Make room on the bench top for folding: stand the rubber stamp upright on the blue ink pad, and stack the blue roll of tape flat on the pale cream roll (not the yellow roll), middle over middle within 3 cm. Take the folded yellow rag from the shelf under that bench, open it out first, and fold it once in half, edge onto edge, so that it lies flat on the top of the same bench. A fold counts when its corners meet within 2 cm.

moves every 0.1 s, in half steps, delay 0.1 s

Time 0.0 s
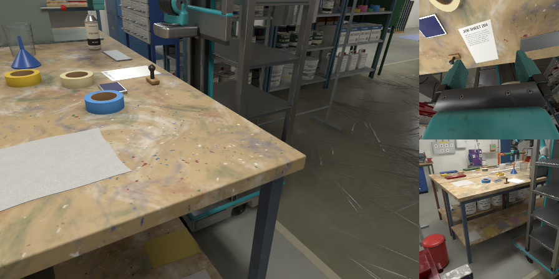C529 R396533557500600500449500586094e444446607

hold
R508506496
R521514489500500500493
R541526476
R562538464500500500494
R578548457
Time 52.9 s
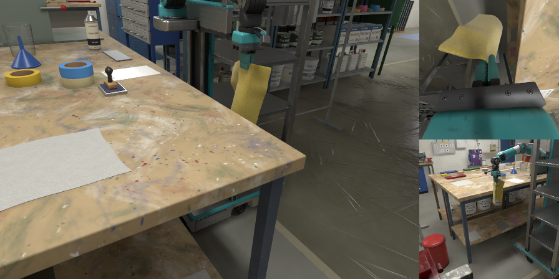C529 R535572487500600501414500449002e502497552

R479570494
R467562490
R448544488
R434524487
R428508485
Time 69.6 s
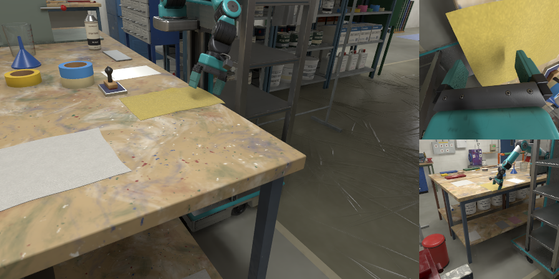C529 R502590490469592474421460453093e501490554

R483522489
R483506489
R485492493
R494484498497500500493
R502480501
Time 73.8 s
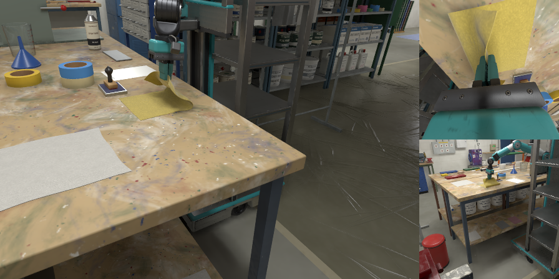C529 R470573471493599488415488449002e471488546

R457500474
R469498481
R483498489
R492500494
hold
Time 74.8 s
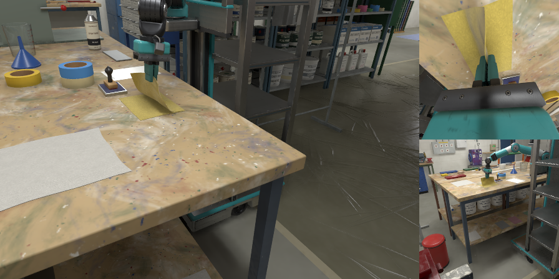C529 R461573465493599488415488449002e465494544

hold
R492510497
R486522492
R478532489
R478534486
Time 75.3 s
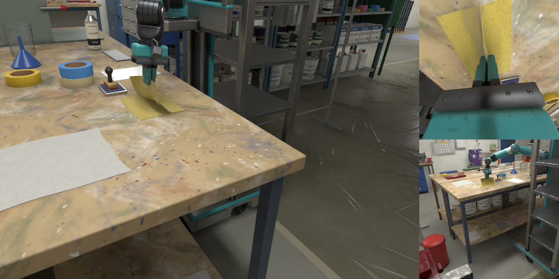C529 R459576464493599488415488449002e465497543

R477538485
R481538485
R484536488
R487534490
R489532492
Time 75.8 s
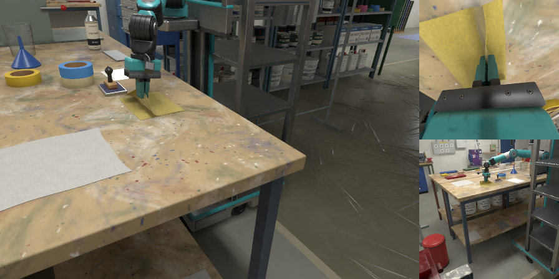C529 R454586461493599488415488449002e462509540

R490524493500500500540
R494516495500500500540
R500506497500500500537
hold
hold
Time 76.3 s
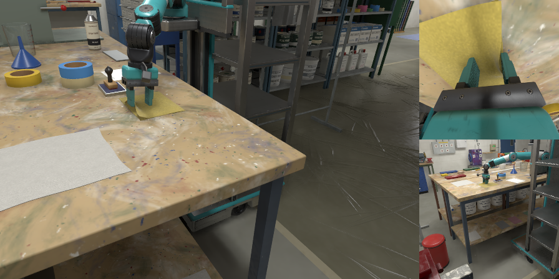C529 R453591460493599488415488449044e461517540

R500498500
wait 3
R500484500
R502466501500500500503
R504444505500502500500
R511436516503506500509
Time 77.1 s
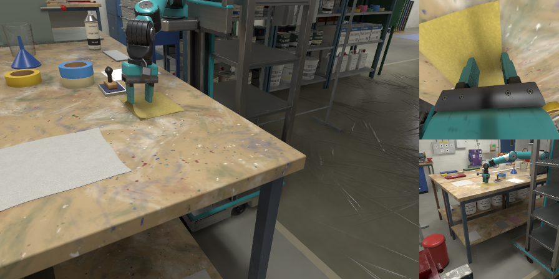C529 R453587459493599488415488449047e461514540

R528428536506516495500
R543432556512526491510
R549436565512530491500
R547446561512528491504
R536458545510520493500
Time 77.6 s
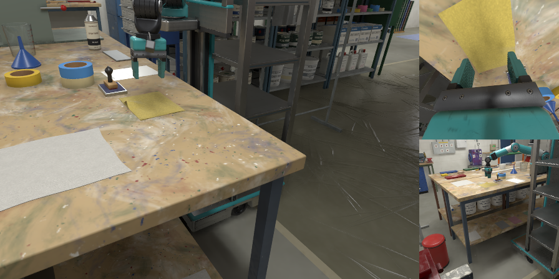C529 R460570470496600495407494463066e464491545

R523474530506514495500
R511490516
R505494506501502498500
hold
hold
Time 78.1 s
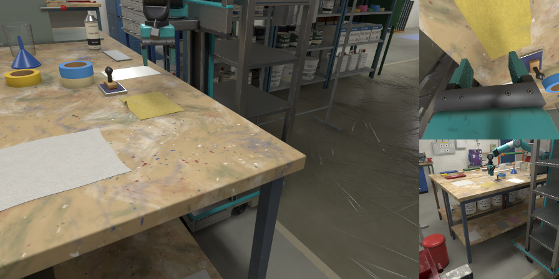C529 R466563477500600500404500473070e465482549

hold
R489512494500500500492
R474526488499500502474
R453546476497500500500
R441558468496500499479
R431570462494500501500
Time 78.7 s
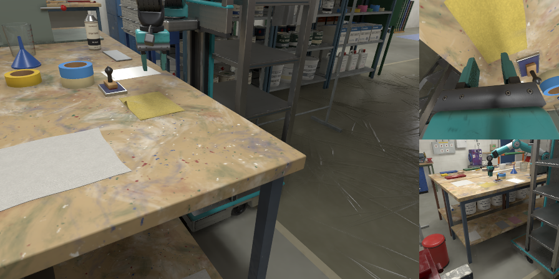C529 R459570473500600499404499473034e460491545

R431572462494500501490
R441568468
R459562478497500500500
R481548488
R491538496
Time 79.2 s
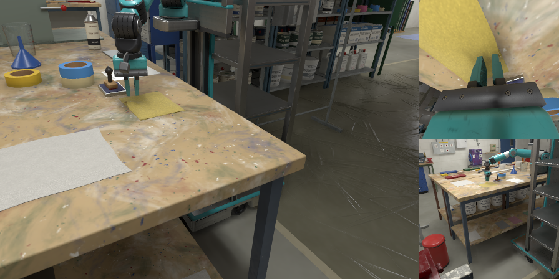C529 R446586466500600496404498473014e454509541

R498528499
R500524500
R500516500
R500508500
hold
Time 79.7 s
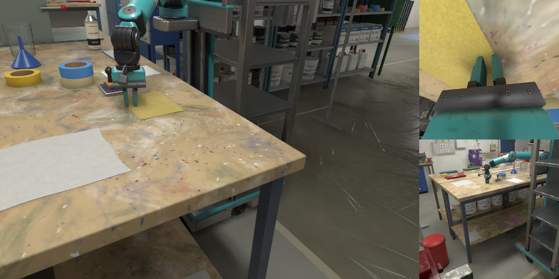C529 R444593465499600495404498473014e453516540

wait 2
R500490500
R502474501
R504454501
R509442504500500500517
R526434515
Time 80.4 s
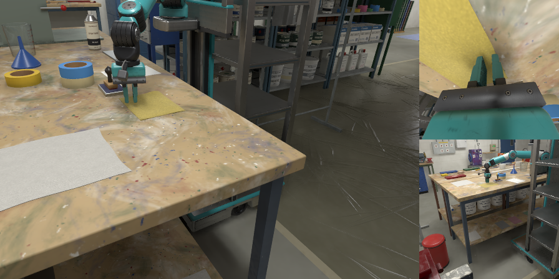C529 R445589465499600495404498473014e453511541

R546434525503500500530
R560436530504500501500
R566438535506500499515
R563444536506500499500
R553454530506500499505
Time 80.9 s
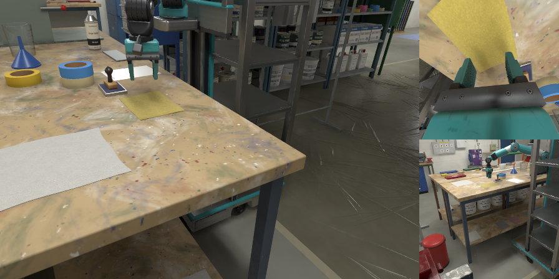C529 R457572472499600497404499473064e460491545

R541464522
R523478513
R511490506
R505496504
hold
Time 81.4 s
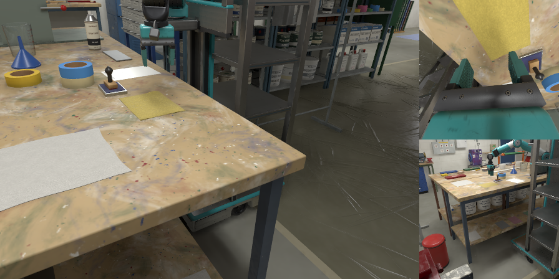C529 R466564477499600500404499473069e465482549

hold
hold
hold
hold
hold
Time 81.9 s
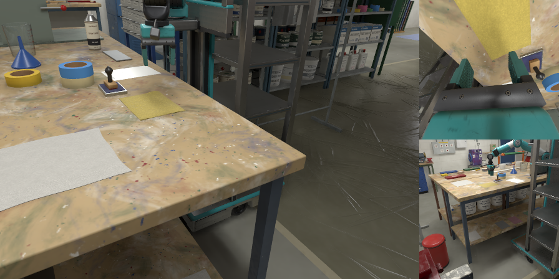C529 R466563477500600500404500473069e465482549

hold
hold
hold
